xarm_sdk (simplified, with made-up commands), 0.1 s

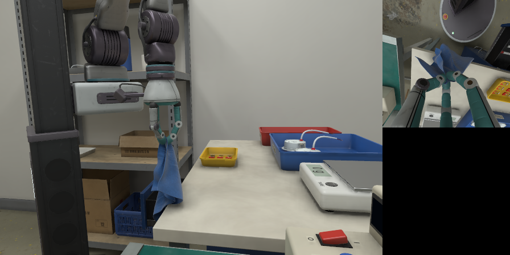R 92 -274 885, 0 0 -100, 86 51 0, 0, tips 0 -2 121, 6 4 123, -6 3 123. Camera -153 -757 987, 54 83 -14, 83 -55 -3
arm.set_servo_cartesian([91.8, -274.2, 884.6, -180.0, 0.1, 120.5])
arm.set_gripper_position(0)
arm.move_thumb(0.0, -2.3, 121.1)
arm.move_index(6.2, 3.6, 122.8)
arm.move_middle(-5.6, 3.2, 122.6)

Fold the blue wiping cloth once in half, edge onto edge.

arm.set_servo_cartesian([55.8, -250.8, 894.9, -180.4, -0.4, 116.3])
arm.set_gripper_position(318)
arm.move_thumb(0.0, 23.3, 99.2)
arm.move_index(-27.4, -15.2, 86.4)
arm.move_middle(27.6, -15.5, 85.3)
